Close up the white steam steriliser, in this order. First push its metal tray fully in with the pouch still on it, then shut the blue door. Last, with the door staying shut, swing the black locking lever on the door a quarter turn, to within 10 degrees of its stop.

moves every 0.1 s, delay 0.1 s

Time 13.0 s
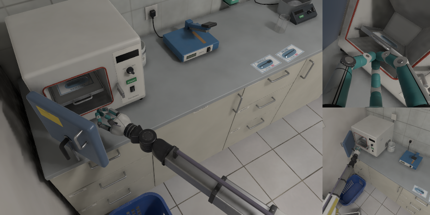C551 R437709406417500556556500583000t500491646i506503646m493503646e505709359

R538500462500507500500
R537500462500507500500
R536500461500508500500
R533500458500509500500
R525500454500510500500
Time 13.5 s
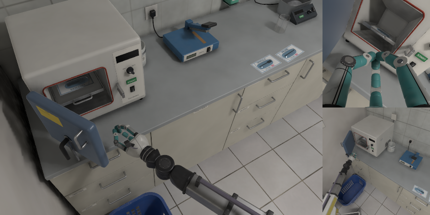C551 R457709385426500567567500574000t500491646i506503646m493503646e522709333

R515500450500512500500
R501500449500514500500
R489500449500515500500
R478500452500515500500
R470500457500514500500
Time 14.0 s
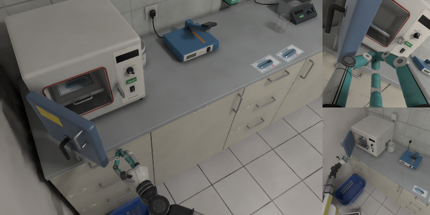C551 R460709359444500583583500556000t500491646i506503646m493503646e520709301

R465500467500513500500
R463500479500512500500
R461500496500509500500
R461500510500506500500t500503499
R470500521500504500500
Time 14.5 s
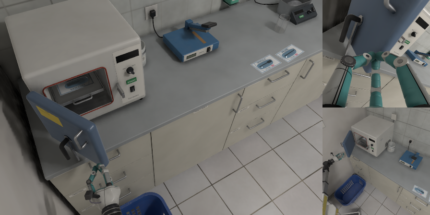C551 R441709348462500593593500538000t500491646i506503646m493503646e491709285

R481500527500503500500
R495500530
R505500530
R513499530499500501500
R516499531499499502500
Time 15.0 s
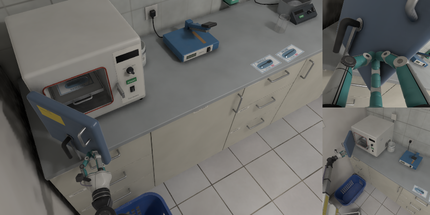C551 R436709363466500594594500534000t500491646i506502646m493503646e480709296

R516500535498497505500
R516500539497496509500
R513500543496496512500
R511500544495495513500
R507500546494495513500
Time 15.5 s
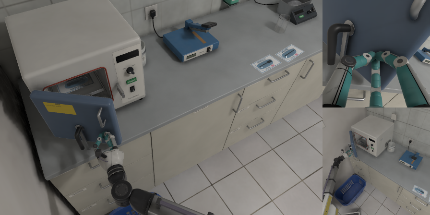C551 R443709383460500592591516539000t500491646i506503646m493503646e490708314

R504500546494495513500
R499500546494495513500
R497500545494495513500
R495500542494496512500
R494500537495497511500
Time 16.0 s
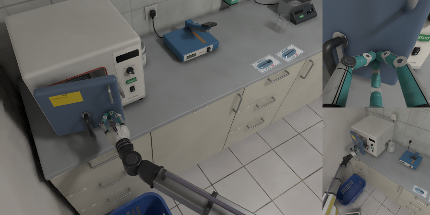C551 R444709408452501588580542543000t500491646i506503646m493503646e494708338

R494500528496498508500
R495500520497499504500
R496499514498500502500
R497499510
R498500506500500501500
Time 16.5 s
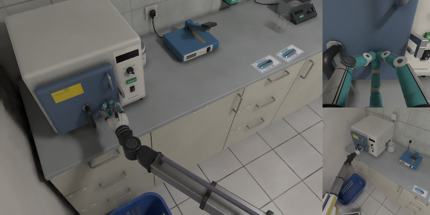C551 R441709420450501587574553542000t500491646i506503646m493503646e492708352

Rt500507497i491494495m510496495
Rt500517491i480488485m521489485
Rt500525484i470482474m531484474
R499501501i471483474m529485475
R501501496499500502500t500507494i485491488m515492488
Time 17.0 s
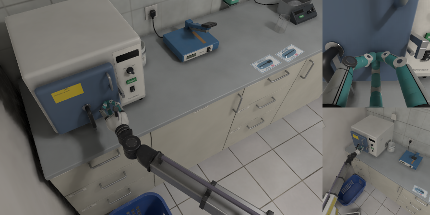C551 R441709421450500587573553542000t500493646i505502646m494502645e492708353

R504500488497500505500t500475502i518510502m483511502
R509500477495500509500t500456502i536521502m464522503
R511500469494500512500i542525502m459526502
R507500467492500514500t500473499i531518500m470518500
R500500469491500515500i515509498
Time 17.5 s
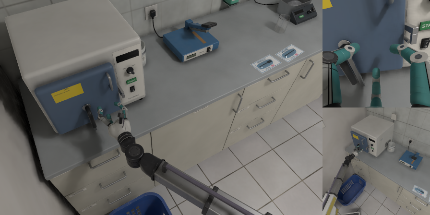C551 R444709410450500587564567537076t500452648i539522648m461523648e495709345

R489499472491500516500m494503499
R482499477491500515500m498501499
R476500484492500514500
R475500491493500512500
R474500503495500508500
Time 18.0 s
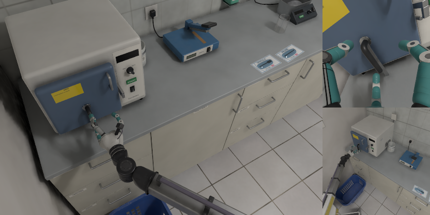C551 R436709398450500586542587525096t500444647i548528646m452528647e490709333

R476500514497500504500
R480500521499500500500
R486499521502500496500
R493499514507500488500
R498499505512500478500
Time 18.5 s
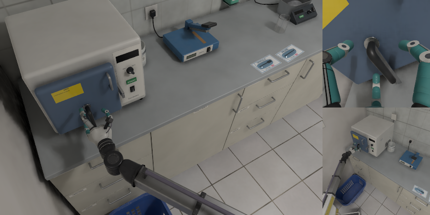C551 R425709406450500587542588524096t500444647i548528646m451528646e478709339

R501499500518500469500
R501499499521500463500
R500500500523500460500
R501500501524500458500m502503500
R502500501525500458500m502504500
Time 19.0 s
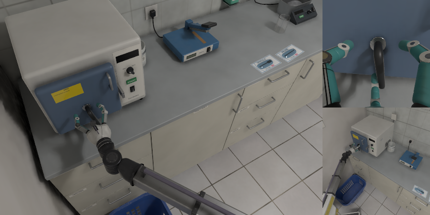C551 R425709406450500587582533547096t500444647i548528646m449525646e477709340

R502500501525500458500m503504500
R502499501525500457500m504504501
R502498501524500457500m505505501
R501499500523500459500m506505501
R501499500522500461500m507505500
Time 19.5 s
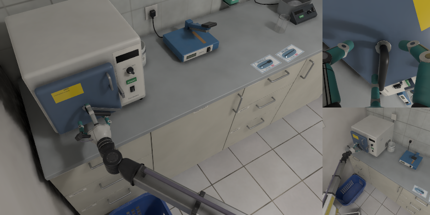C551 R425709407450500587573446542098t500444647i548528646m448527647e478709340

R500500500520499466500m507505500
R500500500517499471500m507504500
R500500499513500478500m507504500
R500500499510500484500m507504500
R499499499506500491500m508505500
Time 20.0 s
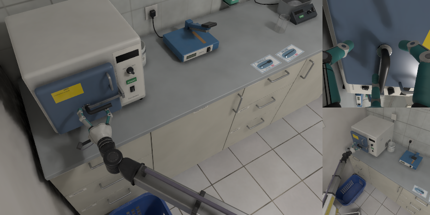C551 R426709407451500587534408520097t500444647i548528646m449526647e478708341

Rm509507500
R499498499m509507500
R499499499m510509500
R499499499500499498500t500498500i502501500m508511500
R500499497499499501500t500495500i505503500m505514501
R502499494498499504500t500491500i508505500m501517501
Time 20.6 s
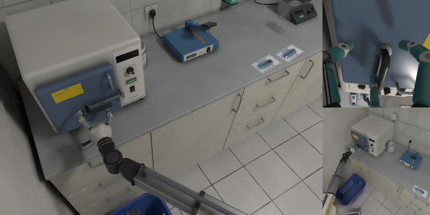C551 R426709407451500587531406517097t500443647i549528646m448522646e478709340

R505500489496500506500t500490500i509506500m497520500
R509500484496500508500t500489500i510506500m494523498
R516500475497500506500t500489500i510506500m490523497
R522500466498500503500t500490500i510505500m487521495
R524499459499500502500t500491500i509505500m487507498
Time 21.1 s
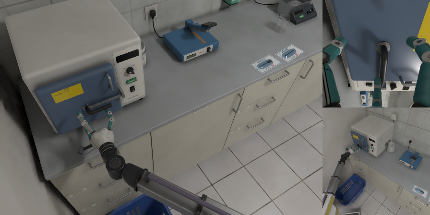C551 R429709399450500586542413524129t500428647i562536647m440544647e482709334

R523500459499500502500t500494500m492493501
R520500467499501501500m498489503
R513500477499501501500m501491502
R506500489
hold
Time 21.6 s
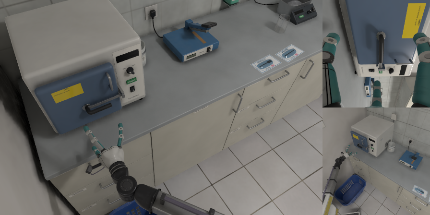C551 R440709381450500587545414526142t500418647i572541647m429543646e493709317

Rm500499500
hold
hold
hold
hold
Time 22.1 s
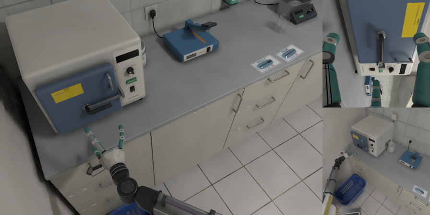C551 R441709380450500587545415526142t500418647i571541647m429541647e494709316

hold
hold
hold
hold
hold
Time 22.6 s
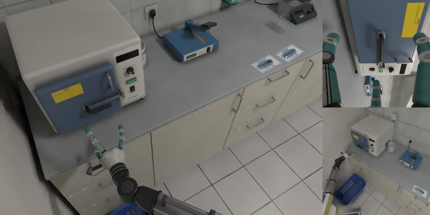C551 R441709380450500587545415526142t500418647i571541647m429541647e494709316

done
